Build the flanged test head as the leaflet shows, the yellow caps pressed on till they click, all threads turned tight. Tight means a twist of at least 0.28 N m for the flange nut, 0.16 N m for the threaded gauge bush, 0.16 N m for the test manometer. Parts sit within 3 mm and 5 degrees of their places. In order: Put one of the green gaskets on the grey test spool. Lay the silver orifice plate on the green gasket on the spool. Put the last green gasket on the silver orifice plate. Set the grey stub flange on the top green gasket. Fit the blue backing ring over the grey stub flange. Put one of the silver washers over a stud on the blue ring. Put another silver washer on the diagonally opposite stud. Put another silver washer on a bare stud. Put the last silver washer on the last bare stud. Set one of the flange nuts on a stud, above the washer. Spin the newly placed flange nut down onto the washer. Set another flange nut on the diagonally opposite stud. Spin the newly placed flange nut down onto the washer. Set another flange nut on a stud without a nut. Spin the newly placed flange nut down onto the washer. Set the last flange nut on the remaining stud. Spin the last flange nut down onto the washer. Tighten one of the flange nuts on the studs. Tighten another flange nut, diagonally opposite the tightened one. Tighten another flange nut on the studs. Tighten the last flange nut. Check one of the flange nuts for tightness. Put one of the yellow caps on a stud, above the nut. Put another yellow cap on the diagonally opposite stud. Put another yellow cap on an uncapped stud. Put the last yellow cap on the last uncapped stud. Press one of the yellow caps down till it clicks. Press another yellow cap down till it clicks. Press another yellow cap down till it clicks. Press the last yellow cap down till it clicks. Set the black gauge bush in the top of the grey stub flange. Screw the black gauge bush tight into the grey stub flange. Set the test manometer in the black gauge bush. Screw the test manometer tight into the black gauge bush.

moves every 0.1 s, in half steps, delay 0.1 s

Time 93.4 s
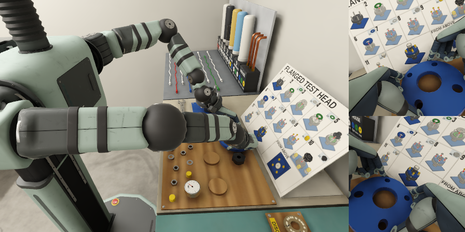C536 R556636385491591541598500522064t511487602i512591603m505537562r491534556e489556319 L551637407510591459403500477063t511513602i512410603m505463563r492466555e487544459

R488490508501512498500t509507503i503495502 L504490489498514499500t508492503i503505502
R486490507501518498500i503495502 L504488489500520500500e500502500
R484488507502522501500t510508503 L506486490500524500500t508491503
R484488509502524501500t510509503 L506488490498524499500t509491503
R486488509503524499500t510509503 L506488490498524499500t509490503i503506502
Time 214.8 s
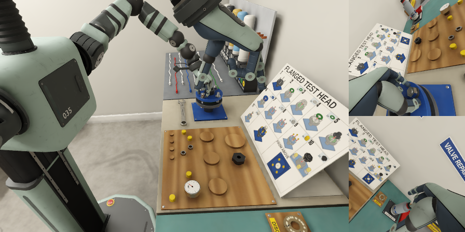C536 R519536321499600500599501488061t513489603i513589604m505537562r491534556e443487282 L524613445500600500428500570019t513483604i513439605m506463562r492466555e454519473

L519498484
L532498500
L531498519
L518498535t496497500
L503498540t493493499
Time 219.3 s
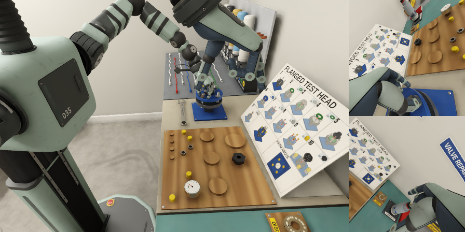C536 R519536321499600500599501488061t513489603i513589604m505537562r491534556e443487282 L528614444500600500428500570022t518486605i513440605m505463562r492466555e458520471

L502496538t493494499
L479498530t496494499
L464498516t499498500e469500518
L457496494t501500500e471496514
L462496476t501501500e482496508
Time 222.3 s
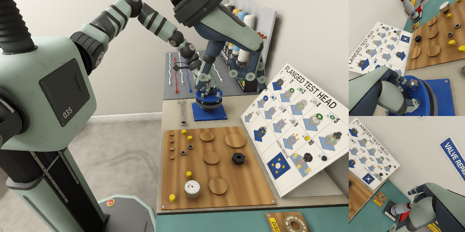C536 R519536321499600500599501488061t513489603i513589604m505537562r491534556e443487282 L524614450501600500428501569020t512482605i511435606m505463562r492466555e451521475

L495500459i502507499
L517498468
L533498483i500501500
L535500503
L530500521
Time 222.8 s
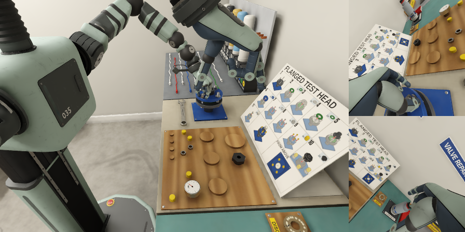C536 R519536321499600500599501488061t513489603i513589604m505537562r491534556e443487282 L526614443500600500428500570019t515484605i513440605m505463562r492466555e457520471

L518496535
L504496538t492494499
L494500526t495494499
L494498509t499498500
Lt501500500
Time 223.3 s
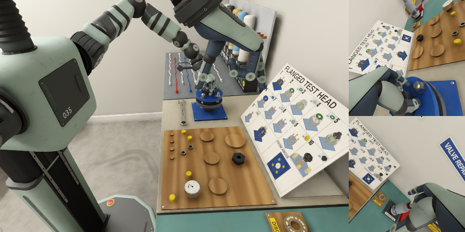C536 R520536321499600500599501488061t513489603i513589604m505537562r491534556e443487282 L529614450500600500428500569017t511481604i513439605m505463562r492466555e457522472

hold
hold
hold
hold
L497498501
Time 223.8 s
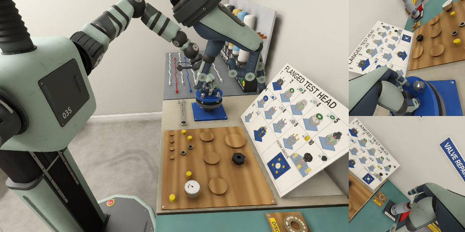C536 R519536321499600500599501488061t513489603i513589604m505537562r491534556e443487282 L529614450500600500428500570018t512482604i513439605m505463562r492466555e457522472

hold
hold
hold
L481498503
L464498505e472502517
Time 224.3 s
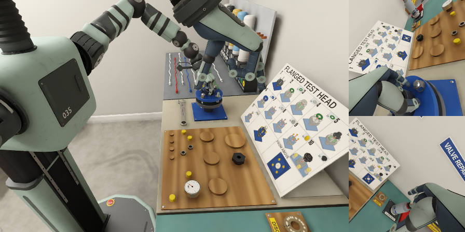C536 R519536321499600500599501488061t513489603i513589604m505537562r491534556e443487282 L528614451500600500428500570018t512482604i513439605m505463562r492466555e456522473

L458498492
L465498475
L479500461
L496500457i502508499
L517498468i501506499
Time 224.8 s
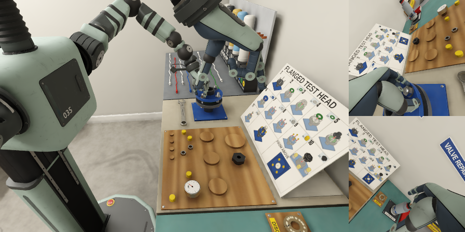C536 R519536321499600500599501488061t513489603i513589604m505537562r491534556e443487282 L522614445500600500428500570018t512482604i513438605m505463562r492466555e452521474

L532498485i500502500
L536500506
L530498523i500499500
L518496535
L500498537t494494500
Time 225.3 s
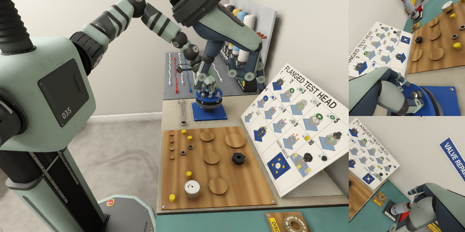C536 R519536321500600500599501488061t513489603i513589604m505537562r491534556e443487282 L529614447500600500428500569021t514485605i513440605m505463562r492466555e458522471

L475500529t497496500
L462496513t499499500
L458496492
L465496475t501501500
L477500461
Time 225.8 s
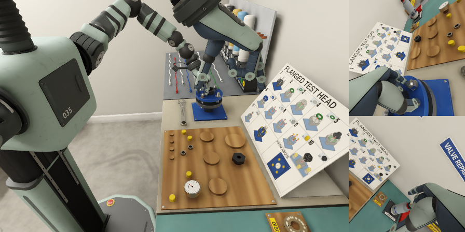C536 R519536321499600500599501488061t513489603i513589604m505537562r491534556e443487282 L523614449501600500428501569021t512482605i512433605m505463563r492466555e451521475

L495500459i501508500e513502494
L519498469
L534498486i500502500
L536500506i499500500
L528498522i500499500
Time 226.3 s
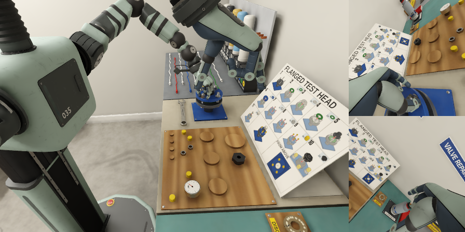C536 R519536321499600500599501488061t513489603i513589604m505537562r491534556e443487282 L527614444499600500428500570021t517485605i513440605m505463562r492466555e457521472

L516496535
L499498536t495494499
L476500527
L462496513t500499500
L458496492
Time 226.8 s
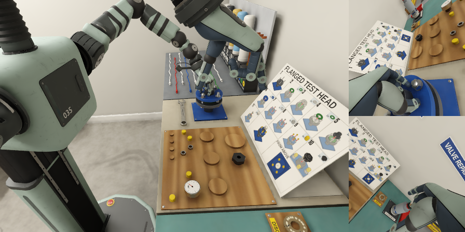C536 R520536321499600500599501488061t513489603i513589604m505537562r491534556e443487282 L526614451500600500428500570018t512482604i513439605m505463562r492466555e453522474

L465498473
L480500460
L495500459i502507500
L518496471i501505500
L532498485i500502500
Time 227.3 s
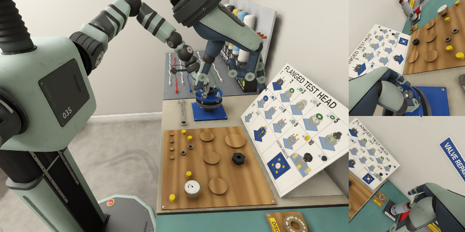C536 R519536320500600500599501488061t513489603i513589604m505537562r491534556e443487282 L524614443500600500428500570018t513482605i513439606m505463562r492466555e454521473

L535500505
L530500523i499500500
L518496535
L500496537t494494499e489512511
L476498527
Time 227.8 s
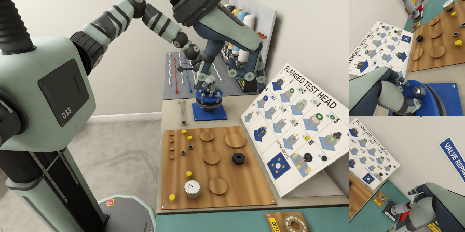C536 R520536321499600500599501488061t513489603i513589604m505537562r491534556e443487282 L529614449500600500428500569019t513483605i513440606m505463562r492466555e457523472

L461498512t499499500
L458496492t501500500
L465496475
L479500461
L495500459i502507499
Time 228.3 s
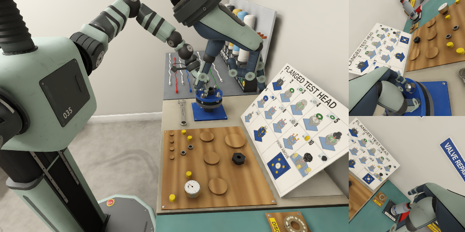C536 R519536321499600500599501488061t513489603i513589604m505537562r491534556e443487282 L522614447500600500428500570019t513482604i512436606m505463562r492466555e451521475

L517498468i501505499
L532498485i500501499
L536498506
L530498523i500499500
L516498535t495497500
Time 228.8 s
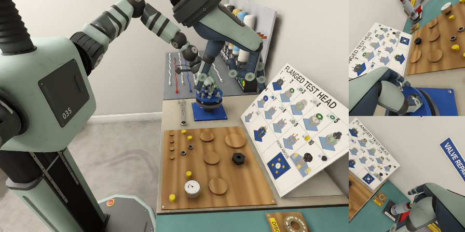C536 R519536321500600500599501488061t513489603i513589604m505537562r491534556e443487282 L528614445499600500428500569023t517487605i513440605m505463562r492466555e457522472

L503498536t494494499
L495498524
Lt500499500
hold
hold
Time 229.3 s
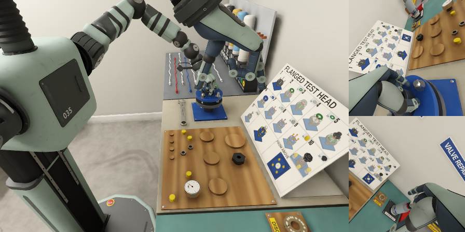C536 R519536321499600500599501488061t513489603i513589604m505537562r491534556e443487282 L529614450500600500428500570018t512481604i513439605m505463563r492466555e456523473

hold
hold
L479498504
L464498505
L458498492e470498516
L465498475e481498510
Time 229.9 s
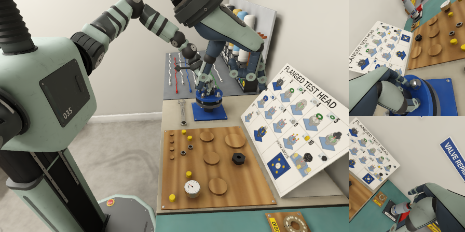C536 R519536321499600500599501488061t513489603i513589604m505537562r491534556e443487282 L525614451500600500428500569018t512482605i513438605m505463563r492466555e452522475

L480500460i501503500e497498501
L495500459i501508500
L518496471
L532498485i500502500
L537500504
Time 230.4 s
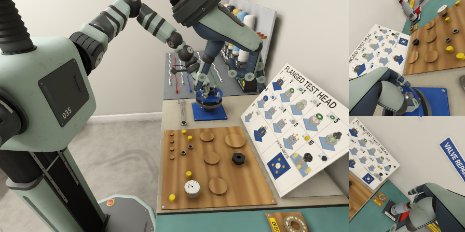C536 R519536320500600500599500488061t513489603i513589604m505537562r491534556e443487282 L525614443500600500428500570017t512482605i513440605m505463562r492466555e455522473

L530498523i500499500
L516496535
L503498536t494494499
L495500524
L494496509t500499500
